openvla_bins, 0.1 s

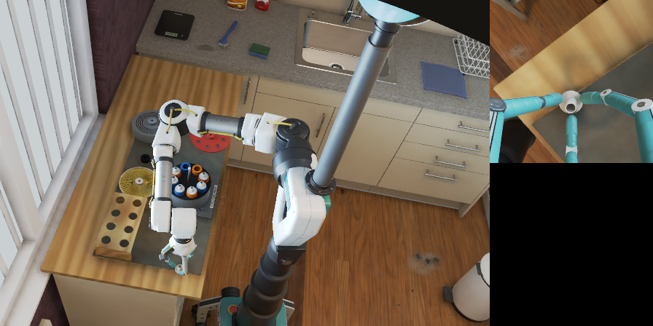R -222 355 1720, -14 62 77, -29 -77 57, 27, tips 0 -20 199, 18 10 200, -17 10 200. Base. Camera 1610, 14 -62 -77

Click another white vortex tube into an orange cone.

128 128 128 128 128 128 31 128 130 128 126 127 128 130 127 128 128 128 128
